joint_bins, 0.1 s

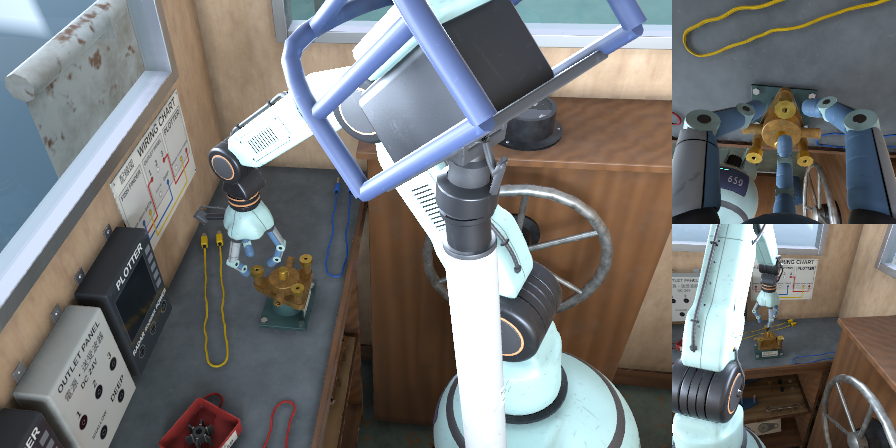R joints -1 22 100 0 49 91, 481 14 130, 0 1 -100, 0 -100 -1, 44, tips 0 -31 146, 27 14 146, -24 15 146. Torso joints 251. Base. Camera -201 651 1010, 45 -60 -66, -83 -56 -5

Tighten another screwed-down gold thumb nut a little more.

127 112 141 126 119 130 109 128 128 128 128 128 128 128 128 128 128 128 128 128
